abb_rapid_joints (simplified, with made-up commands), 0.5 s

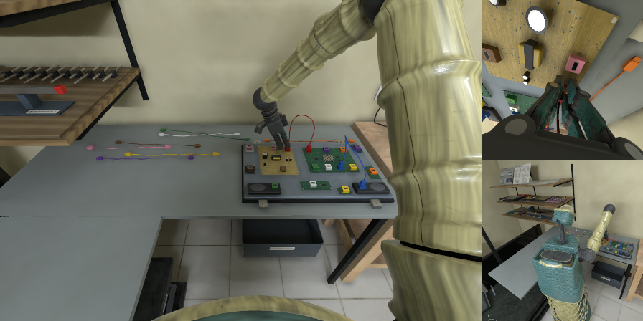R joints 129 15 13 91 -55 -58 138, 800 -352 927, -8 -41 -91, 98 -21 1, 9. Torso joints 634. Base. Head -12 42. Camera 130 -18 1489, 72 -16 -67, -21 -98 0
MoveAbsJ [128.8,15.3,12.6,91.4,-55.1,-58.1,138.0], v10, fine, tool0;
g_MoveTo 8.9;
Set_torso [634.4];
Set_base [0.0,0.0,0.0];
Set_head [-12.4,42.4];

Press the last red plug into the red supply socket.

MoveAbsJ [127.8,15.1,12.3,91.0,-54.8,-57.3,138.0], v20, fine, tool0;
g_MoveTo 0.0;
Set_base [-0.1,0.0,0.0];
